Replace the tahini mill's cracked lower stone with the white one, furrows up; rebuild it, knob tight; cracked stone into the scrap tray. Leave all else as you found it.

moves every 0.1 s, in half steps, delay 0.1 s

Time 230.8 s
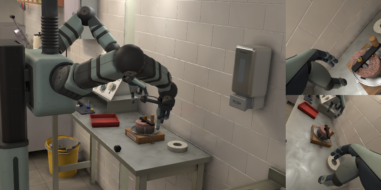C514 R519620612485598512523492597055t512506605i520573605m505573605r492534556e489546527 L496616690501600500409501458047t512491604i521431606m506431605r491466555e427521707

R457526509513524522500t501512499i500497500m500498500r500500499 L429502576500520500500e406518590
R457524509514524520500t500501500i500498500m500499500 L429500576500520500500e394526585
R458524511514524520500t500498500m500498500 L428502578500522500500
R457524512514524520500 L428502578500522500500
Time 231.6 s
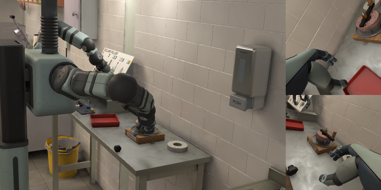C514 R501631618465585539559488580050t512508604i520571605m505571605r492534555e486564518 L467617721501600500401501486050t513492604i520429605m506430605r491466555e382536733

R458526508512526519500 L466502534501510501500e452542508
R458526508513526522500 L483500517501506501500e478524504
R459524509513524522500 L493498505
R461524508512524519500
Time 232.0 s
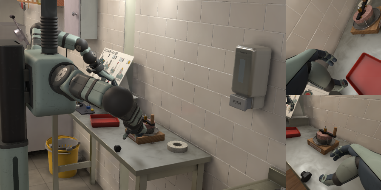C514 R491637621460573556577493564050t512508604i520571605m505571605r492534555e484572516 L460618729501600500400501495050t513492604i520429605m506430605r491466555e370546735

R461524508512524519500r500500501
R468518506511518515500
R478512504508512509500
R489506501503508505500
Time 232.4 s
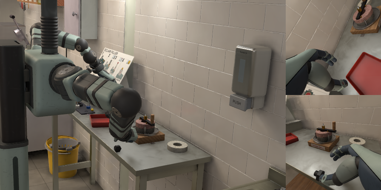C514 R484642623461563567586499551050t512508604i520571605m505571605r492534556e490575521 L460618729501600500400501495050t513492604i520429605m506430605r491466555e370546735

hold
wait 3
R499500499
R497500497
L498498496
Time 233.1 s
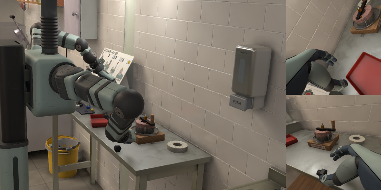C514 R483642623461562568587500549050t512508604i520571605m505571605r492534556e491575521 L460618729501600500400501495050t513492604i520429605m506430605r491466555e370546735

hold
L499500499
hold
R500508500
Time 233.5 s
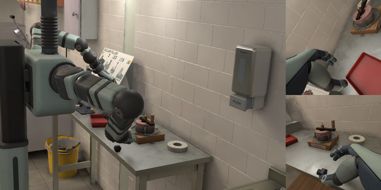C514 R483642623461562568587500549050t512508604i520571605m505571605r492534556e491575521 L460618729501600500400501495050t513492604i520429605m506430605r491466555e370545735

R499524504500498500500
R495534509
R492532512
R491526510
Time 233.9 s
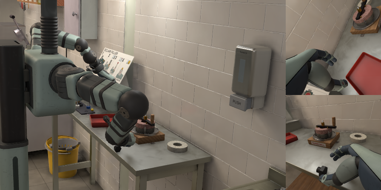C514 R482648624460562568586500550050t512508604i520571605m505571605r492534556e497579529 L460618729501600500400501495050t513492604i520429605m506430605r491466555e370545735

R492520509
R492516509
R493516507
R495512506 L499498499
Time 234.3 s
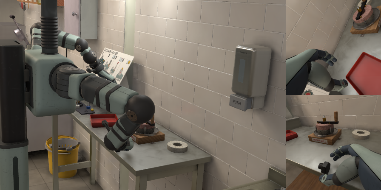C514 R480652627460562568586500550050t512508604i520571605m505571605r492534556e500583534 L460618729501600500400501495050t513492604i520429605m506430605r491466555e370545735

R497506503
hold
hold
hold
R499502501
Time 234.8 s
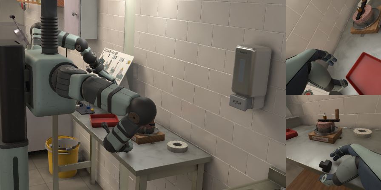C514 R480654628461562568587500550050t512508604i520571605m505571605r492534556e501584535 L460618729501600500400501495050t513492604i520429605m506430605r491466555e370545735

R497504503
R497506503
R499506504
hold
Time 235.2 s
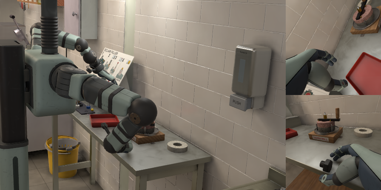C514 R480655629461562568587500550050t512508604i520571605m505571605r492534556e502585537 L460618729501600500400501495050t513492604i520429605m506430605r491466555e370545735

R497500500
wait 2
Rt500502500i500498500m500498500
Rt500505500i500495500m500495500
hold
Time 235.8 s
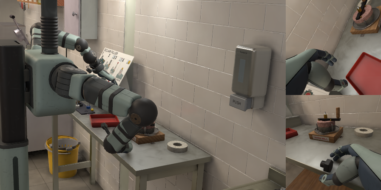C514 R480655629461562568587500550049t512509604i520570605m505570605r492534556e502586537 L460618729501600500400501495050t513492604i520429605m506430605r491466555e370545735

Rt500505500i500495500m500495500
Rt500504500i500495500m500495500
Rt500504500i500495500m500495500
Rt500504500i500495500m500495500
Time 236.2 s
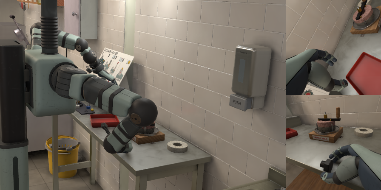C514 R480655629461562568587500550037t513514604i520564605m505564605r492534556e502586537 L460618729501600500400501495050t513492604i520429605m506430605r491466555e370545735

Rt500504500i500495500m500495500
Rt500504500i500495500m500495500
Rt500504500i500495500m500495500
Rt500499500i500499500m500495500
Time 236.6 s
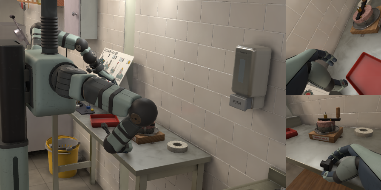C514 R480655629461562568587500550028t513518605i520558606m505558605r492534556e502586537 L460618729501600500400501495050t513492604i520429605m506430605r491466555e370545735

Rt500504499i500498499m500499499r500500499
Rt501511498i499496499m500497499r500500498
Rt501518496i499493498m500495497r500500497
R500498500m500494497
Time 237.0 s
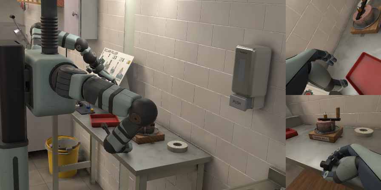C514 R480655629461562568587500550026t513518604i520558605m505557605r492534555e502586537 L460618729501600500400501495050t513492604i520429605m506430605r491466555e370545735

R503490503t501516496i499491498m500492497r500500498
R509480508r500500498
R517482520r500500498
R524488533r500500498
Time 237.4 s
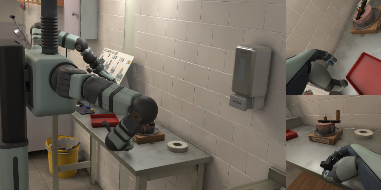C514 R482652631461562568587500550023t513521604i520557605m505555604r492534552e503583538 L460618729501600500400501495050t513492604i520429605m506430605r491466555e370545735

R525494535t501512497m500495499r500500498
R521494530t501510498i499493498m500496499r500500498
R512496516r500500498
Rr500501498
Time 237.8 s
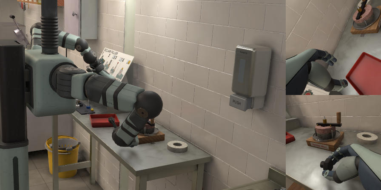C514 R487651638460562568587500550024t512520604i520557605m505556605r492534549e506581544 L460618729501600500400501495050t513492604i520429605m506430605r491466555e370545735

Ri499494499
hold
R497498500
R493494507498494493500r500501499
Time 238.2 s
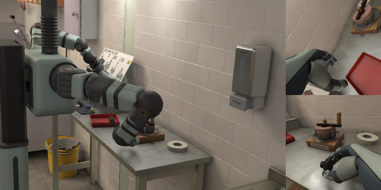C514 R487651638461562568587500550024t512520604i521557606m505556605r492535548e506581544 L460618729501600500400501495050t513492604i520429605m506430605r491466555e370545735

R488490516495490488500
R481484524492484479500
R478478531490480475500
R475476534489478474500
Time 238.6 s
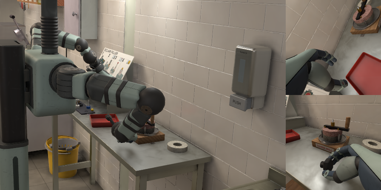C514 R483648643463571560580491560024t512520604i521557606m505556605r492536547e509578550 L460618729501600500400501495050t513492604i520429605m506430605r491466555e370545735

R474476535490478472500
R474478535490478472500
R474478535489478474500
R475480537487480472500
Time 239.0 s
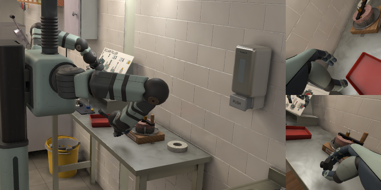C514 R478644651470582548566482573024t512520604i521557606m505556605r492536547e512571563 L460618729501600500400501495050t513492604i520429605m506430605r491466555e370545735

R477482541490480472500e507456579
R478484545490478472500e499448585
R483486549489478474500e487438596
R485490553489480474500
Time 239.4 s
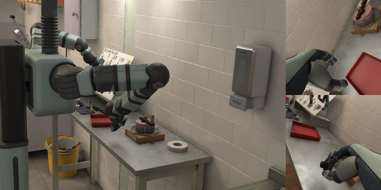C514 R474641661481591537548476584024t512520604i521557606m505556605r492536547e512560582 L460618729501600500400501495050t513492604i520429605m506430605r491466555e370545735

R485492559487480472500t502511498i498493498
R486494563488478471500
R488496564490478472500t502512497i499492498
R489496563489478474500t502511498i499493498
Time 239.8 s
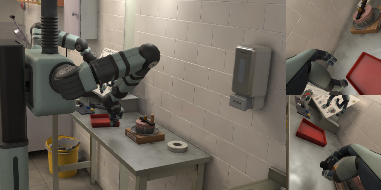C514 R471640673494596528531475592024t513520604i520557605m505555605r492536547e505550600 L460618729501600500400501495050t513492604i520429605m506430605r491466555e370545735

R491496564489480474500
R495496565489480474500t501511498
R499498564489478474500e459496552
R511500563490478472500
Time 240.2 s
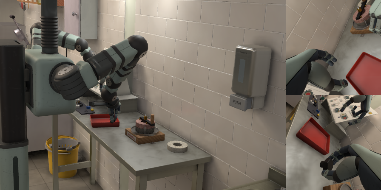C514 R470640689512597519508480598024t514520605i520557605m505555605r492536547e492544618 L460618729501600500400501495050t513492604i520429605m506430605r491466555e370545735

R523504561490478472500
R540506560490480472500e482516529
R553506558490480475500t500512497e497532521
R561510552490482478500t500513497i499492498e506540514
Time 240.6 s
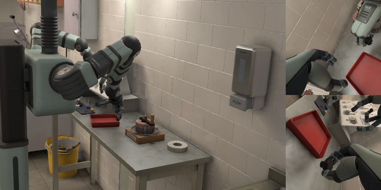C514 R477641702528595515492487599024t514520605i520557605m505555605r492536547e487546624 L460618729501600500400501495050t513492604i520429605m506430605r491466555e370545735

R565512547492482479500t500515496i499491498m500495499e506544514
R559520539493484481500e504546514
R547528531495488485500t501515496m500494498e502552515
R527534518498494490500e502550513
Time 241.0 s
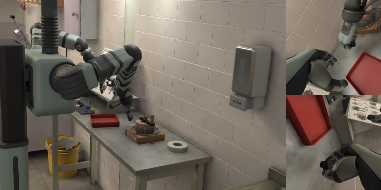C514 R492646713541590513477497597023t513521604i520557606m505556605r492536547e488557628 L460618729501600500400501495050t513492604i520429605m506430605r491466555e370545735

R509534505
R501520499t501512497i499492498m499495498
Rt501510498i499493498m499496499
R498498496500500500500
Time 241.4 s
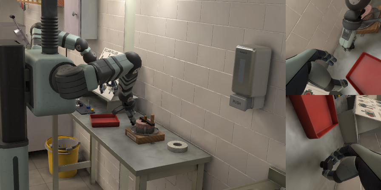C514 R493650714542590513476497597023t513521604i520557606m505555605r492536547e488562629 L460618729501600500400501495050t513492604i520429605m506430605r491466555e370545735

hold
hold
R500502497
R500506497e506518500
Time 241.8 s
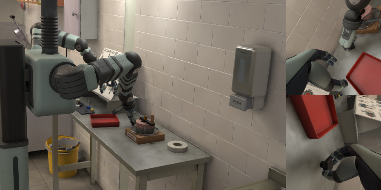C514 R493651714542590513476497597023t513520605i520557605m505555605r492536547e488562629 L460618729501600500400501495050t513492604i520429605m506430605r491466555e370545735

R499510499e508524497
R500508497e507522498
R500508497
R500508497
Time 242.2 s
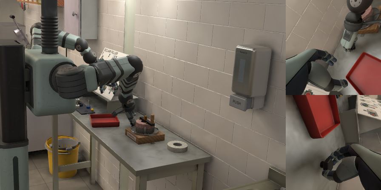C514 R493653714542590513476497597023t512520605i520557605m505555605r492536547e490566628 L460618729501600500400501495050t513492604i520429605m506430605r491466555e370545735

R498496496t501512497i499493498
Rt502512497
hold
R499498499i498492498m501496498
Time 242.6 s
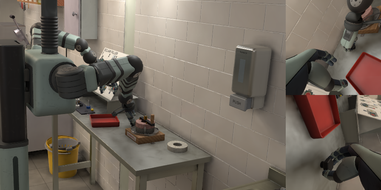C514 R493653714542590513476497597023t512521604i520557605m504555605r492536547e490566628 L460618729501600500400501495050t513492604i520429605m506430605r491466555e370545735

hold
hold
Rt500506499i500496499m500498499
Rt499500500i501500500m499500500
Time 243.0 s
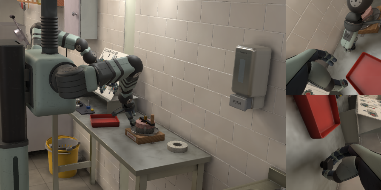C514 R493653714542590513476497597023t513520604i520557605m505555605r492536547e490566628 L460618729501600500400501495050t513492604i520429605m506430605r491466555e370545735

Ri500501500m499501500
R500498497t500499500i500501500
Ri500501500m500501500
Rt500499500i500501500m500502500
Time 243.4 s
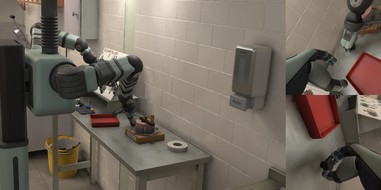C514 R493653714542590513476497597026t512519605i520559605m504556605r492536547e490565628 L460618729501600500400501495050t513492604i520429605m506430605r491466555e370545735

Rt500495500i500505500m500506500
Rt500492500i500508500m500510500r500499504
Rm501509500
Rt500496500r500500505
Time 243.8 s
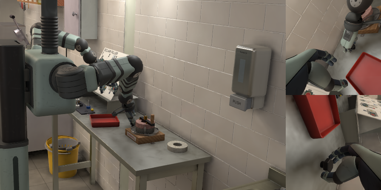C514 R493653714542590513476497597040t512513605i521565606m505565605r492535550e490565628 L460618729501600500400501495050t513492604i520429605m506430605r491466555e370545735

Ri499502500r500499505
hold
R499488499r500499503
R499468499
